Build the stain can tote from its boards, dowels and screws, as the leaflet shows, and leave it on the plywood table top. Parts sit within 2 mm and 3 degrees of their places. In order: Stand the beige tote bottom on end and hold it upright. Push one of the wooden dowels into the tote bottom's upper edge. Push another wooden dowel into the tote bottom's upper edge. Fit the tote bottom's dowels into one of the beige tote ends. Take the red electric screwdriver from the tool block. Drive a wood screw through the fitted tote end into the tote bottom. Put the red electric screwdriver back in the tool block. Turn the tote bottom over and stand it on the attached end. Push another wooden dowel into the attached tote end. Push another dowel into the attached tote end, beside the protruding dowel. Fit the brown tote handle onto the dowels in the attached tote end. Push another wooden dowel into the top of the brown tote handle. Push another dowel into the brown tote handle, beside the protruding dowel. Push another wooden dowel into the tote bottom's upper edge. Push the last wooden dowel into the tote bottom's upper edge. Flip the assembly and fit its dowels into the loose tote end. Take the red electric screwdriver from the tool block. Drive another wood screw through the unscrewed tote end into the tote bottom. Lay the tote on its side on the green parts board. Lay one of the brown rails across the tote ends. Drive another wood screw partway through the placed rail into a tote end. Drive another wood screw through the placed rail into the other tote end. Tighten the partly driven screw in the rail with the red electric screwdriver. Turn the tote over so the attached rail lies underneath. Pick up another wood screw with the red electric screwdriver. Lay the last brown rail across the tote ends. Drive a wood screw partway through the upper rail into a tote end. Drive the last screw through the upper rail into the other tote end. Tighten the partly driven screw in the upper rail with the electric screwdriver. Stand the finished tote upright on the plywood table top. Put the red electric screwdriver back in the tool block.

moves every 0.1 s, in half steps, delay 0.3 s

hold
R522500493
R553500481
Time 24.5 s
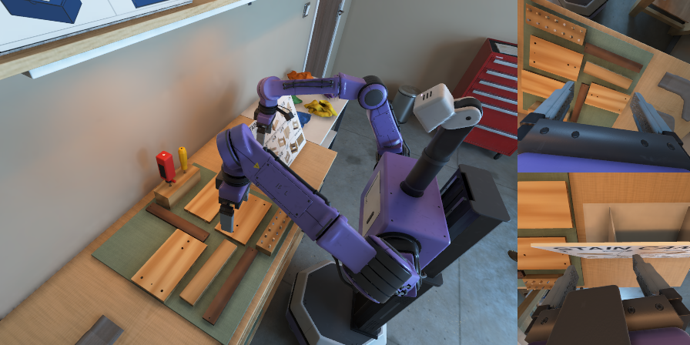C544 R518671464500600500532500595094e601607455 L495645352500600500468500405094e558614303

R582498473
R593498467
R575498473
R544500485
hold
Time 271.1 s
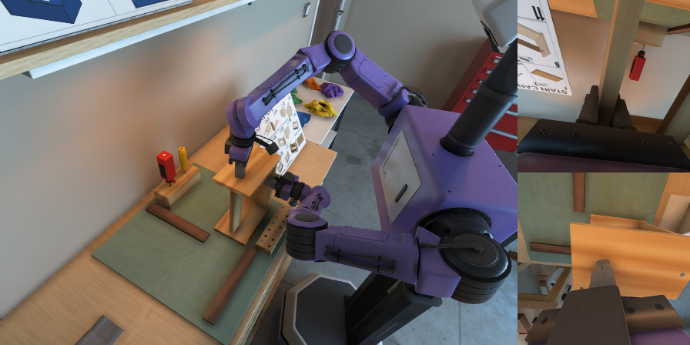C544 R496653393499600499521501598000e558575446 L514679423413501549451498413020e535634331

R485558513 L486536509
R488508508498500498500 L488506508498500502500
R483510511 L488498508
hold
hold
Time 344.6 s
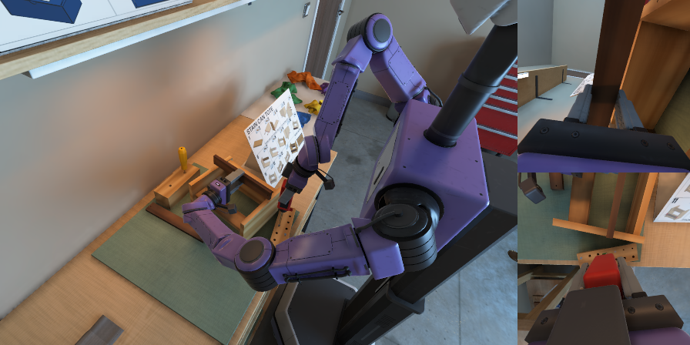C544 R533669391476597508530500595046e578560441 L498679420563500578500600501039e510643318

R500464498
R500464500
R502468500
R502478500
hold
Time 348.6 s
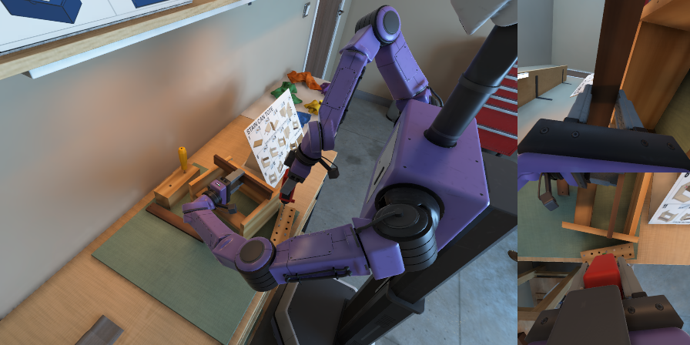C544 R533659391476597508530500595046e583557444 L498679420563500578500600501039e510643318

R502548500
hold
R502506500
hold
hold
hold
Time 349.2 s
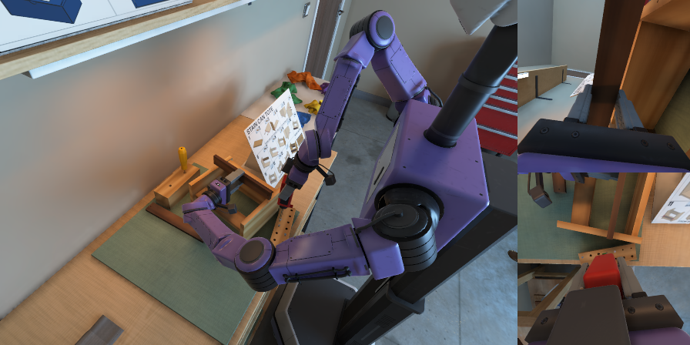C544 R532666391476597508530500595046e579559442 L498679420563500578500600501039e510643318

hold
R500510498
R503520497
R505526497
R502520498
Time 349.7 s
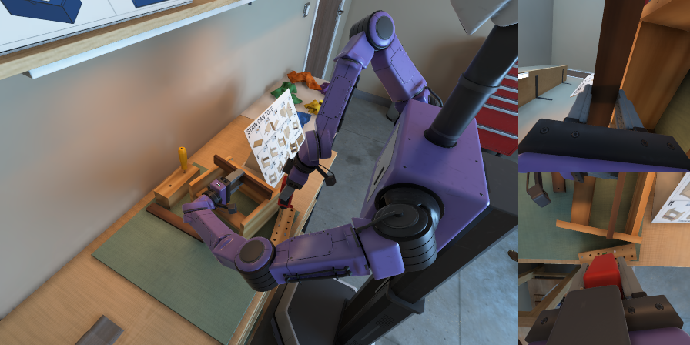C544 R533666391476597508530500595046e579559442 L498679420563500578500600501039e510643318

R502514500
R502510500
R502506500
hold
R500500500
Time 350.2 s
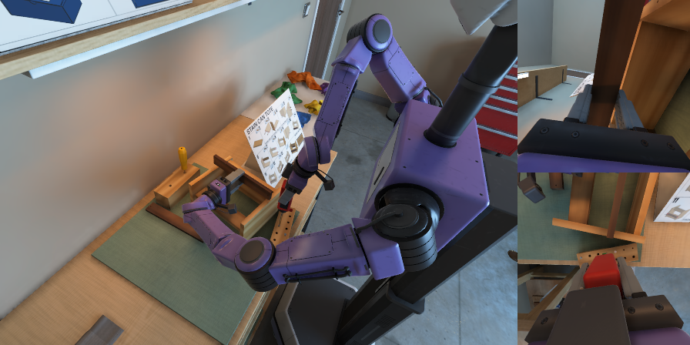C544 R533670391476597508530500595046e577561440 L498679420563500578500600501039e510643318

R500490500
R500480500
R502472500
R502470498e511492515
R502468498
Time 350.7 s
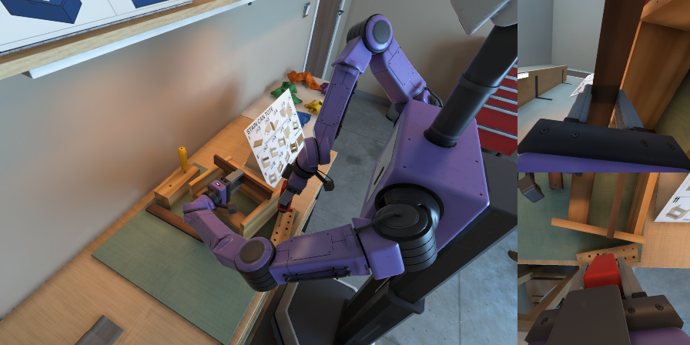C544 R533671391476597508530500595046e577561440 L498679420563500578500600501039e510643318

R500466500
R500464500
R500464500
R500468498
R502478500
